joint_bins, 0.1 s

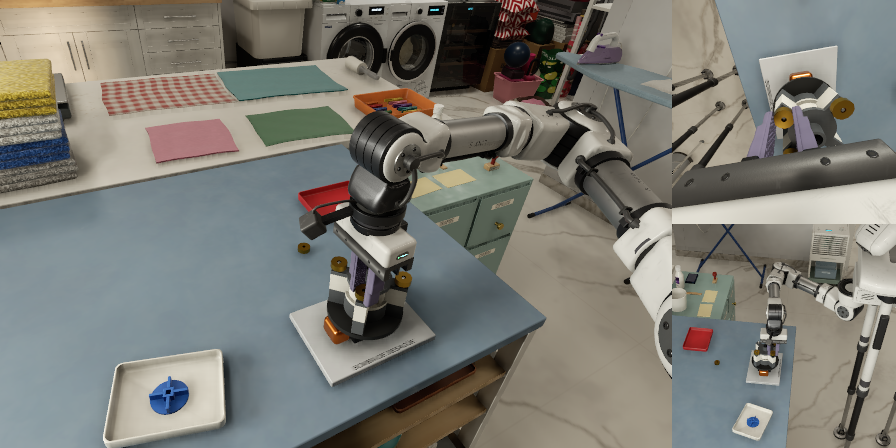R joints 29 95 -77 127 -79 97 2, 548 215 143, 0 0 -100, 99 12 0, 23. Torso joints 677. Base. Camera 189 476 582, 70 -40 -60, -45 -89 7

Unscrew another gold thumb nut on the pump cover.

128 125 129 128 127 131 85 0 128 128 128 128
